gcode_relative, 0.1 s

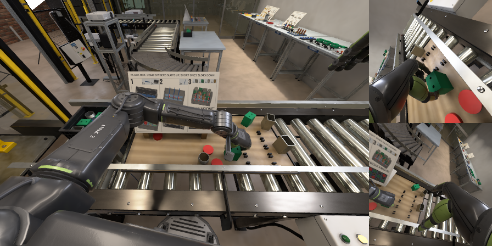R 404 -295 435, 0 0 -100, 100 0 0, 96, tips 15 -12 123, 21 106 124, 4 106 125, -13 107 122, -28 104 102. L 433 -161 68, 21 2 -98, -12 99 0, 34, tips 15 -13 124, 15 -80 125, 6 -43 65, -10 -41 58, -21 -40 53. Base. Head 10 47. Camera 102 11 558, 67 12 -73, 17 -98 0

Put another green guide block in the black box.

T2 G91 G1 X-0.3 Y0.4 Z17.3 A0.0 B0.0 C0.0 S19.0
T2 M100 (middle) 0.0 -1.0 -1.4
T2 M100 (ring) 0.0 -0.7 -1.4
